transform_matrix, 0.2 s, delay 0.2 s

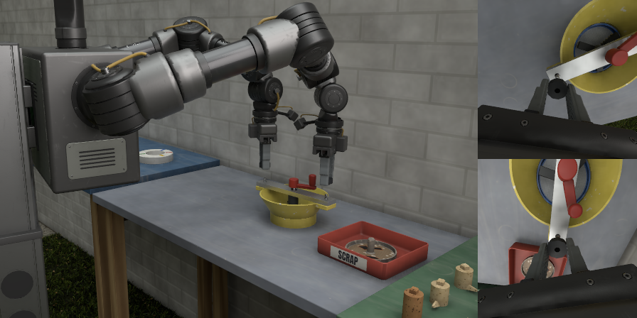R 617 -183 140, 0 0 -100, 82 57 0, 29. L 562 24 141, 0 0 -100, -37 -93 0, 29. Base. Camera -201 -1177 508, 48 84 -24, 87 -49 0
right matrix: -0.572 0.820 -0.003 0.617 0.820 0.572 0.004 -0.183 0.005 0.000 -1.000 0.140; gripper: 0.029
left matrix: 0.927 -0.375 0.003 0.562 -0.375 -0.927 -0.005 0.024 0.005 0.003 -1.000 0.141; gripper: 0.029
base: 0.000 0.000 0.000

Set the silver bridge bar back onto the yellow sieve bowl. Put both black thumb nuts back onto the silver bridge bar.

right matrix: -0.572 0.820 -0.002 0.618 0.820 0.572 0.004 -0.184 0.005 0.001 -1.000 0.110; gripper: 0.020
left matrix: 0.927 -0.375 0.004 0.563 -0.375 -0.927 -0.005 0.024 0.006 0.003 -1.000 0.109; gripper: 0.020
